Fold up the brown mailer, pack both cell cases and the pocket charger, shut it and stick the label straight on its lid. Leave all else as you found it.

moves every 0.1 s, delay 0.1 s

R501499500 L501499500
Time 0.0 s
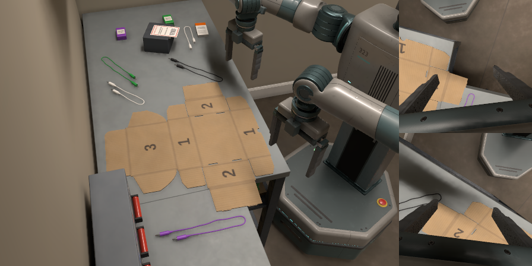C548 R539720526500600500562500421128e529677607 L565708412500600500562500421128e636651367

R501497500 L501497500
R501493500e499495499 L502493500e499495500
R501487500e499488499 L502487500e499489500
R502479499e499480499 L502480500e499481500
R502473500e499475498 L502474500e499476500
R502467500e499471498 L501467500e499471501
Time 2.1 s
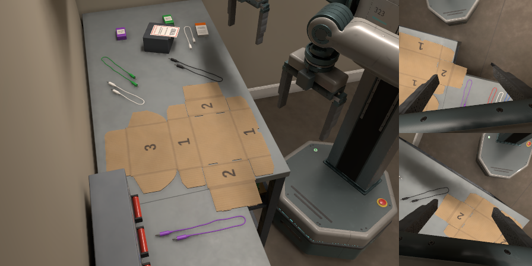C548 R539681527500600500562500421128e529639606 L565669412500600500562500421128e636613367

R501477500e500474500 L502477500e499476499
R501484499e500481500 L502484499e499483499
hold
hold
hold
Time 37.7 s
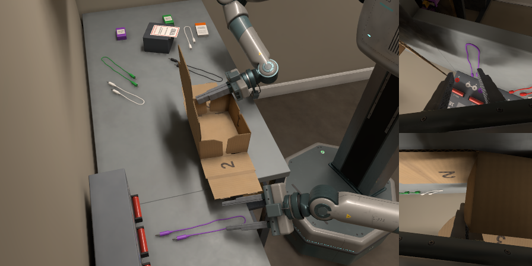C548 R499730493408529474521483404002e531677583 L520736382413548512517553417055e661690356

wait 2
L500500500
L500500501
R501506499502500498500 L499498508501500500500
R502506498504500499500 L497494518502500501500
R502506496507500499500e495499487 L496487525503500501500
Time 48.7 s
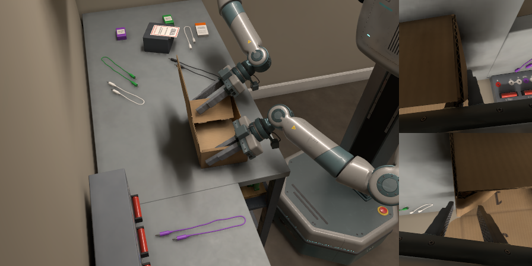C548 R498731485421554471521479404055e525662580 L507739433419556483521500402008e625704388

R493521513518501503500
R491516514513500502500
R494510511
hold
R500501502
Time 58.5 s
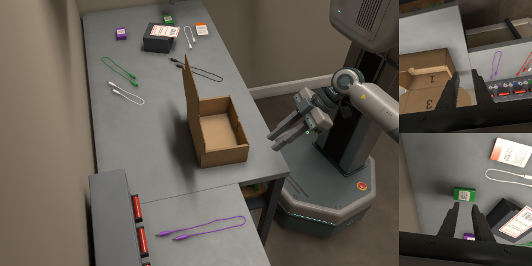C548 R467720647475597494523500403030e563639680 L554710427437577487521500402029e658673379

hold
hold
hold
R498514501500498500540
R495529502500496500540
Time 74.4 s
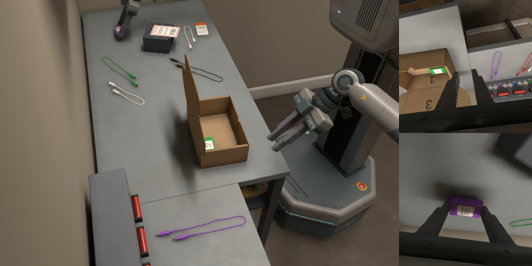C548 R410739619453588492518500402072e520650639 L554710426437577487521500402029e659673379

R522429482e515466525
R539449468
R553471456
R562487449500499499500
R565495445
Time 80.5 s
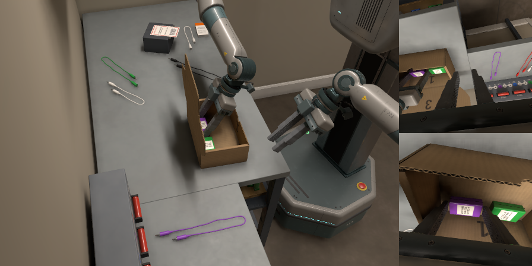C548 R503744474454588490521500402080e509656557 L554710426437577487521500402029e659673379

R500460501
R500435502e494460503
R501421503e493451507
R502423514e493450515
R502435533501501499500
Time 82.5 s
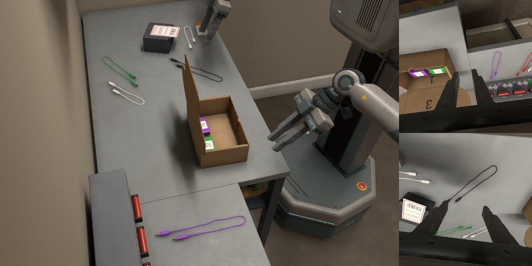C548 R505710563465593493518499402080e529635653 L554710426437577487521500402029e659673379

R504499584
R504500584501501497500
R505499584501501497500e582512545
R505499585501501496500e580513538
R505500584501501497500
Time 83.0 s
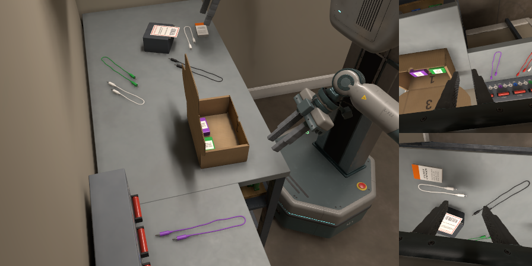C548 R506710598469595494517499401080e561639679 L554710426437577487521500402029e659673379

R504512577501501497500
R504529564501501497500
R503536546502501497500e524501506
R502527526e511502503
hold
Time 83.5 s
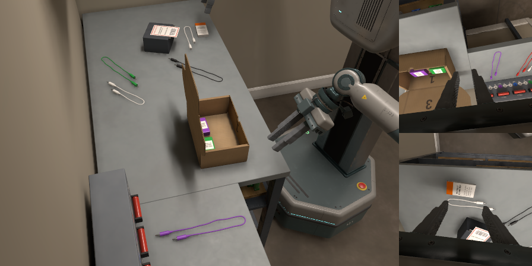C548 R507717627474596495516499401080e586642688 L554710426437577487521500402029e659673379

hold
hold
hold
hold
hold
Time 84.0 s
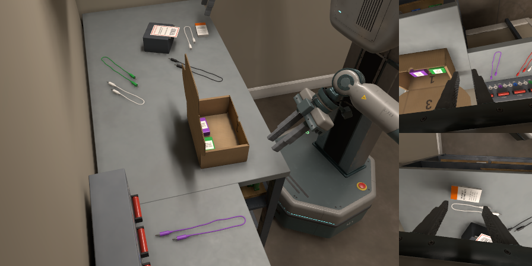C548 R506720630474597496515500401080e587642688 L554710426437577487521500402029e659673379

R501499499
R502499498
hold
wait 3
R498514500500500500540
R495529500500500500540
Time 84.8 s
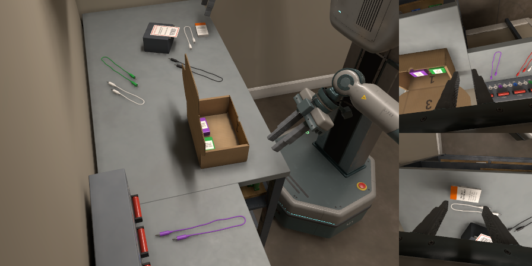C548 R507720629475597496515500401080e586642688 L554710426437577487521500402029e659673379

R493542500500500500540
R492545500500500500540e480501495
R493544500500500501540
R493541500500500501540
R495533499500500501523
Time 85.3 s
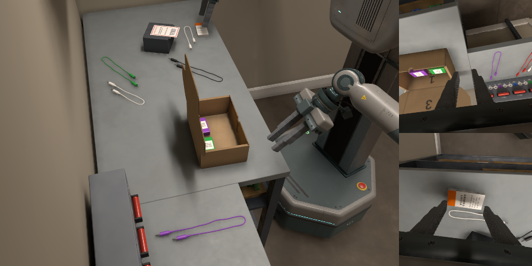C548 R503737629475597496515500401116e578642686 L554710426437577487521500402029e658673379

R496525499
R498515499
hold
R501501500
hold
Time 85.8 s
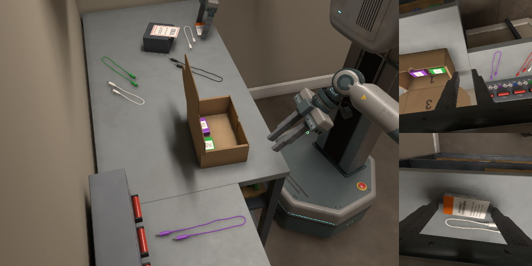C548 R502746629474597496515500401124e574642684 L554710426437577487521500402029e658673379

hold
hold
R501499500500500500472
hold
hold
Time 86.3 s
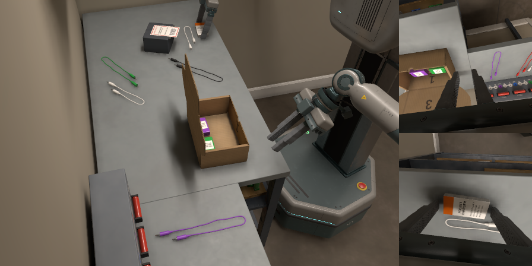C548 R502746629474597496515500401106e574642684 L554710426437577487521500402029e659673379

hold
R501494500
R501473499500500500497
R501448499e521502507
R502429495e522502507
R503424487e513502504
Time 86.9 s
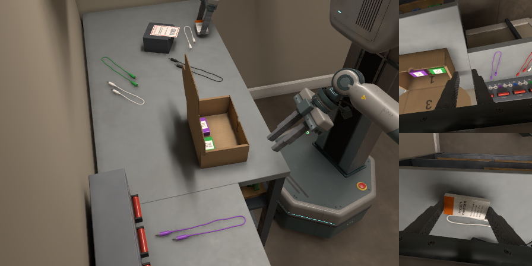C548 R501739629474597496515500401098e577642685 L554710426437577487521500402029e659673379

R505438468e492499498
R507456447e469498490
R508476430
R508488422500499500500
R509495419
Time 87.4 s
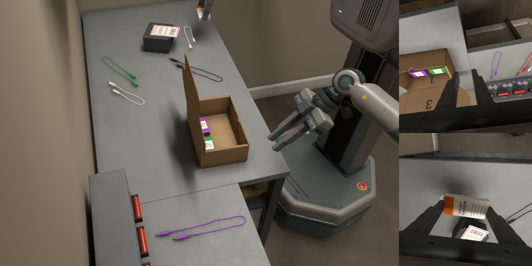C548 R503717615474597496515500401098e573642684 L554710426437577487521500402029e659673379

R511497418
R511498418499499500500
R511498418
R510498418499499500500
R510498418e429491426
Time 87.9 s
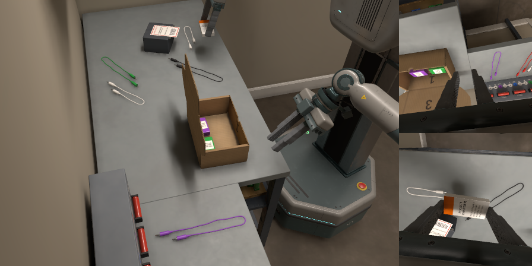C548 R507716582474597496516500401098e543637667 L554710426437577487521500402029e659673379

R510498418500498500500e433492419
R510498418e439491414
R510497418e448493412 Le500499500
R511498418499499500500e456496410
R511499419499499500500e464497412
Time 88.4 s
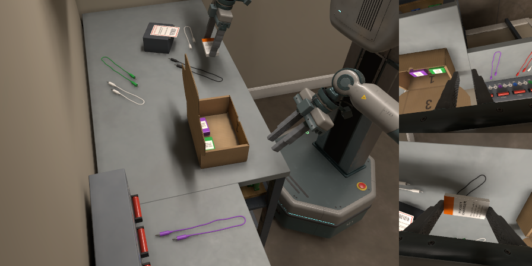C548 R511715546474597496518501402098e512633626 L554710426437577487521500402029e659673379

R510497419
R510497419499499500500
R510498419
R510499419499499500500e491500415
R510498419499498500500
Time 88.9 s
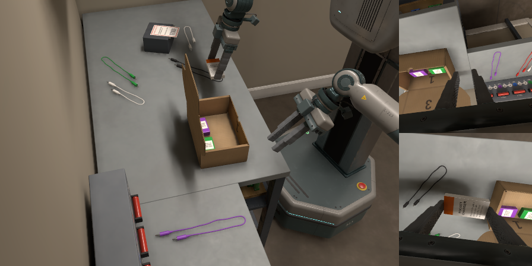C548 R514715516475597496519501402098e504633597 L554710426437577487521500402029e659673379

R510498419
R510498419
R510498419e512503422
R509498423499499501500
R507498445
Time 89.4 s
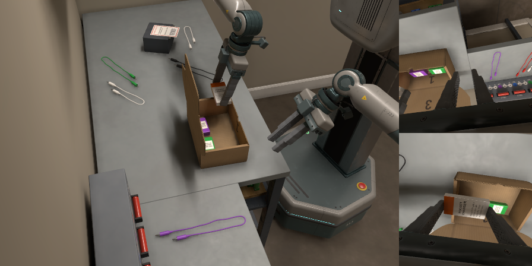C548 R519715479475597496520501402098e507634557 L554710426437577487521500402029e659673379

hold
R501498492499499500500
hold
hold
hold
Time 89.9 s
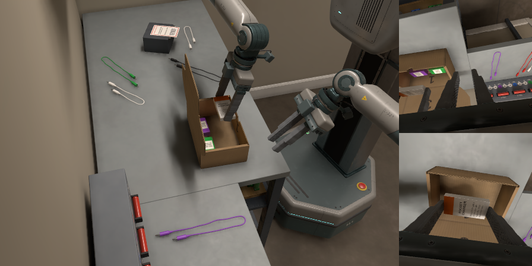C548 R520714468475597495521500402098e509634550 L554710426437577487521500402029e658673379

R501522500
R501545501
R501565502e503540494
R500569502
R500561502
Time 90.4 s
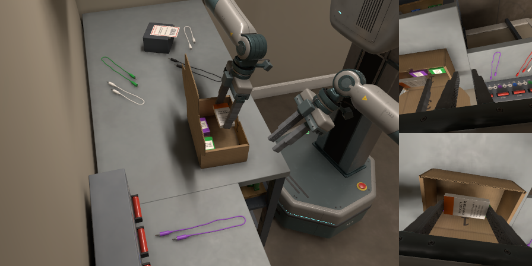C548 R520726468475597495521500402098e509641550 L554710426437577487521500402029e659673379

R501549502
R501530501
hold
hold
hold
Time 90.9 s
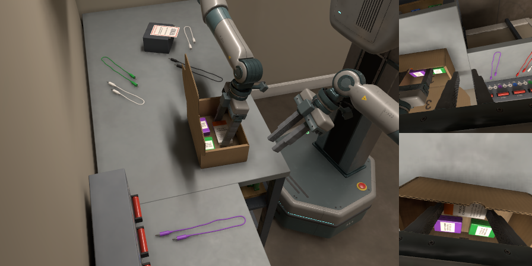C548 R520745468475597495521500402098e511653548 L554710426437577487521500402029e659673379

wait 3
R500499503
hold
R500499503
hold
hold
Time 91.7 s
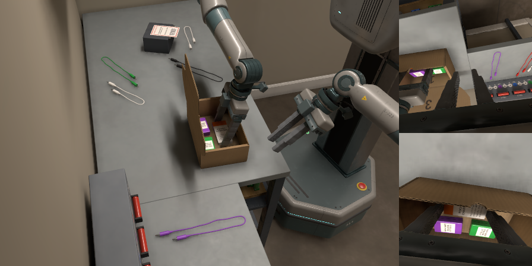C548 R520745468475597495521500402098e511653549 L554710426437577487521500402029e659673379

hold
R501499501500500500510 L501499501500500500507
hold
hold
hold
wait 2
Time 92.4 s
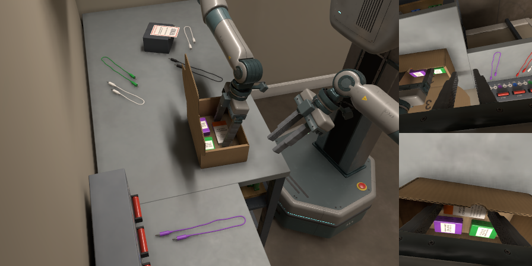C548 R520745468475597495521500402108e511653549 L554710426437577487521501402036e659673379

hold
L500499502
L500498503
hold
hold
L500499502
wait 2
R500497502 L501498501
R500493502e500493499 L501493501e499494500
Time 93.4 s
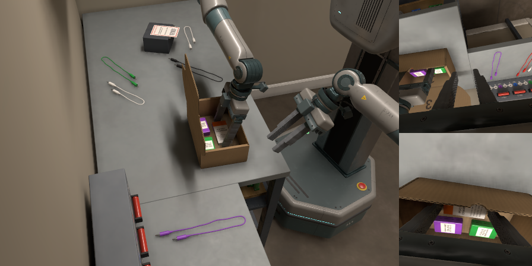C548 R520745468475597495521500402108e511653549 L554710426437577487521501402036e658673379

R500486502e500486499 L501486501e499487500
R500478501e500479499 L500478502e498481500
R501472501e500475499 L500471502e498476500
R501470501e500474499 L500469502e498474500
R501471501e500474499 L500470501e499473500
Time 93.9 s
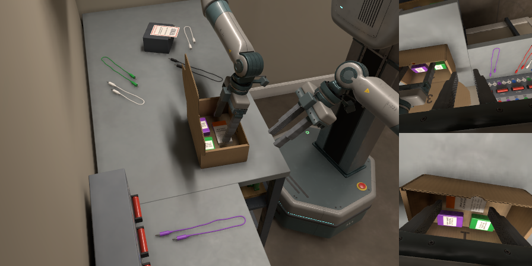C548 R520738468475597495521500402108e510647549 L554703426437577487521501402036e658668379

R500472501e500475499 L501472501e499474500
R500474501e500476499 L501474501e499475500
R500475501e500477499 L501475501e499476500
R500477502e501479499 L500477501e499478501
R501476502e501477499 L500475501e499477501
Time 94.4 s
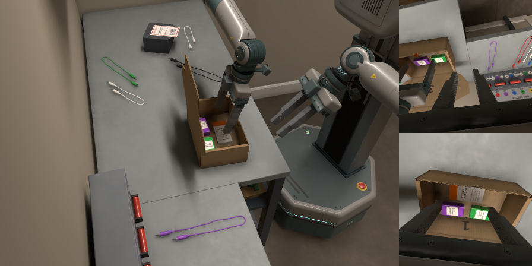C548 R520727468475597495521500402108e510636549 L554692426437577487521501402036e658657379

R501474502e501476499 L500474502e499476501
R501473501e501475499 L501472502e499474501
R500471501e501474499 L501471502e499473500
R500472501e501475499 L501472501e499473500
R500473501e500475499 L500473501e499474500
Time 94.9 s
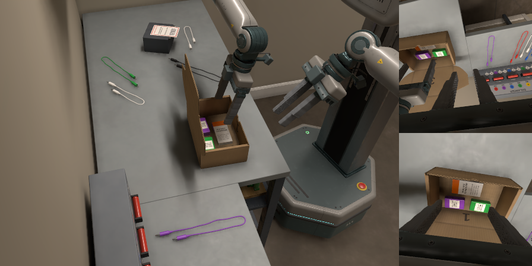C548 R520716468475597495521500402108e510626549 L554681426437577487521501402036e658647379

R500474501e501476499 L500474501e499475500
R501474501e501476499 L500474502e499476501
R501477502e501477499 L501477502e500476501
R501483502e501481498 L501483502e501480501
R501490502 Le501488501
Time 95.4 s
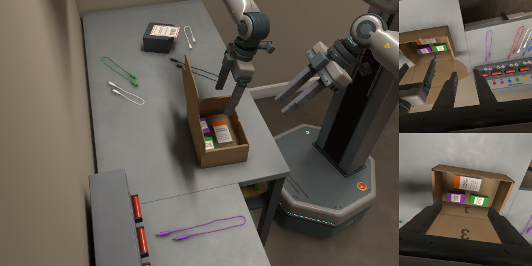C548 R520706468475597495521500402108e511614549 L554671426437577487521501402036e658635379

hold
L500498501
hold
hold
hold
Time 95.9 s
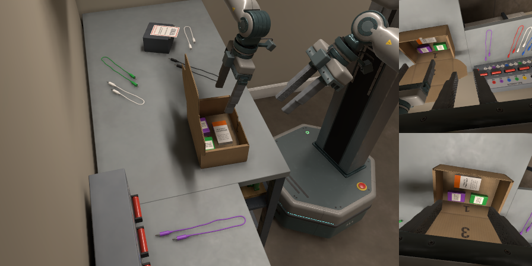C548 R520705468475597495521500402108e511613548 L554670426437577487521501402036e658634379

hold
L501498502 B499504496
R500499501 B497515486
B494530472
B492543460
B490552453
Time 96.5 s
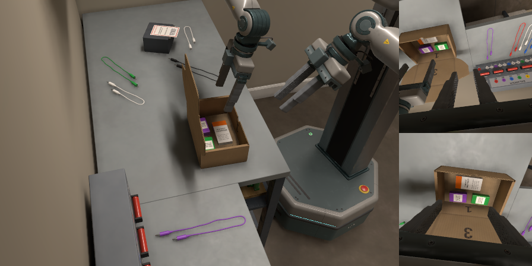C548 R520705471475597495517500401108e515612550 L553670427437577489517500401036e656633375

B489556449
B489556449
B491550453
B493540462
B495526474
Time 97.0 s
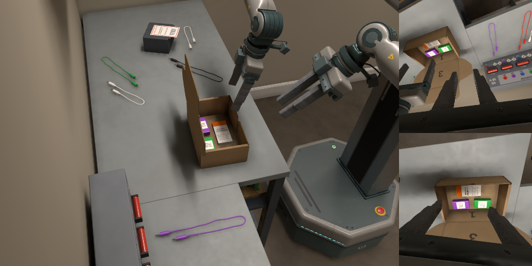C548 R529705471474597501500500400108e536613552 L553670422436577501499501400036e644633355

B498512488
hold
hold
hold
hold
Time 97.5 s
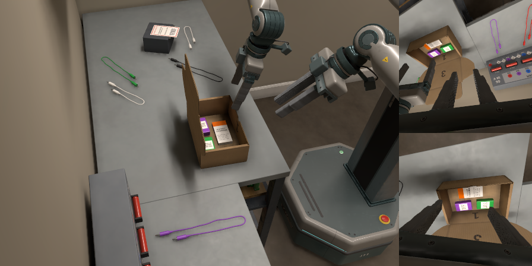C548 R529705473474597501495500400108e541613553 L551670423436577504494500400036e639634351

hold
hold
hold
hold
hold
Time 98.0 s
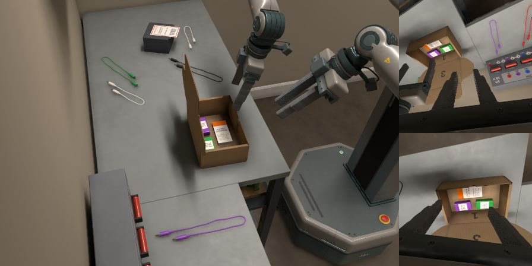C548 R530705472474597502495500400108e542612552 L552670422436577504495501400036e640633350

hold
hold
hold
R489497518498486502500 L482507501499515499500
R478494535496472504500 L464515500497529497500
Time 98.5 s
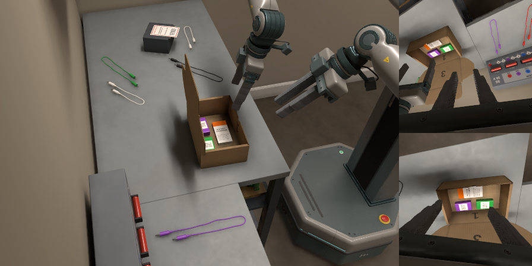C548 R530705472474597502495500400108e542612552 L551670423436577504495501400036e640633350

R469493548494462505500 L451519498497538497500e493480496
R469492550494460505500 L449519499497540497500e483480500
R471492548494461505500 L451517497498539498500
R473492544495462505500e513483568 L453516496498538498500
R474492542495463504500e514479558 L455516494498536498500
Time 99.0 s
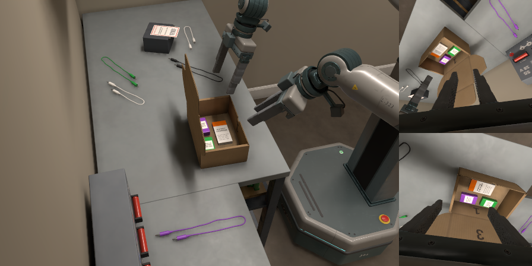C548 R519703488472594482540495408108e542608579 L535678422448581528450498413036e636627349

R475492540495465504500e513479546 L457515495498534499500
R475492538495467504500e513481540 L460514496497532499500
R475492535495469504500e512491532 L464514497497531499500
R475491532496471504500 L466513497497529499500
R475490529496473504500 L469512496498528498500
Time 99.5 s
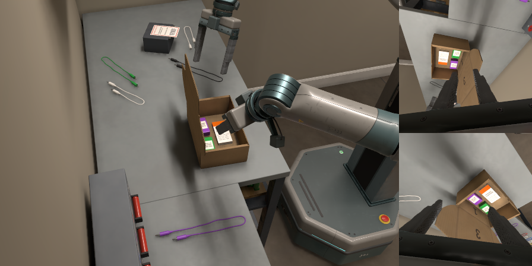C548 R508700504481591464579492439108e548600600 L517685419469583546416499446036e618627359

R477491526496473504500e510518519 L470513496498527498500
R473488520496472504500e508530512 L477509496498521499500
R469484510496469504500e502538497 L487505498498513500500
R466481499495465505500e495541479
R470479478494461505500e485538453
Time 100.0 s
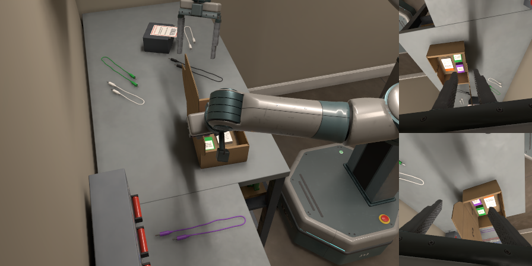C548 R496696514493588454596494474108e552607608 L505689418488584552403501478036e599626376

R478481462494460505500e479528435
R488486463495470504500e482516443
R495492476497483503500
hold
hold
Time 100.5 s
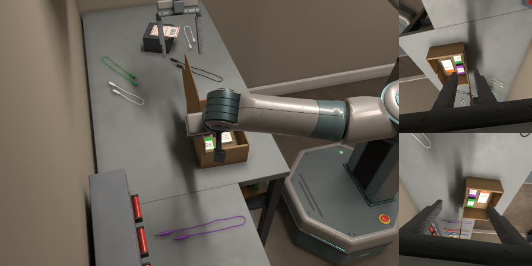C548 R487690503512585448598499520108e547617590 L505690417489585552402500479036e598626377

hold
hold
hold
hold
R502500499 L501500499
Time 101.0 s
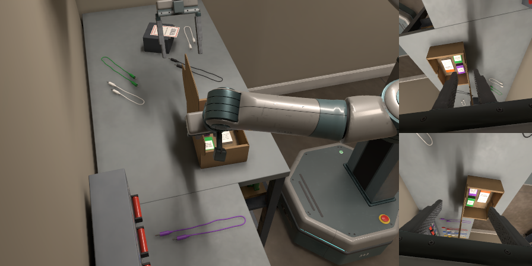C548 R487689503511585448598500521108e546617590 L505689418489585552402500479036e599626377

R502500499 L502500499
hold
hold
hold
R502518496500500500460 L501518503
